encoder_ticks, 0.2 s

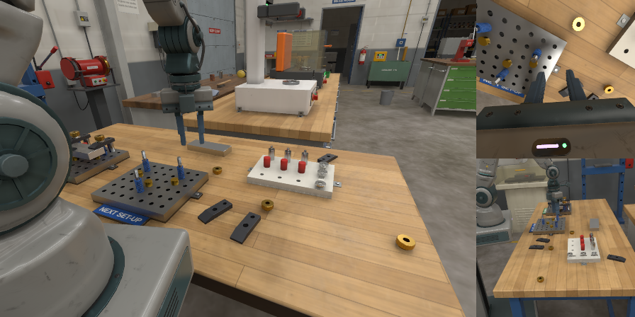R joints 12 17 4 128 -2 36 -23, 438 -52 141, 0 0 -100, 29 -96 0, 33. Torso joints 543. Base. Camera -71 -238 342, 89 13 -44, 13 -99 -3
2180,2238,2095,3499,2028,2453,1786,33,543,0,0,2048

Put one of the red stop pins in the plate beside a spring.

2242,2297,2080,3417,2021,2476,1701,33,543,0,0,2048
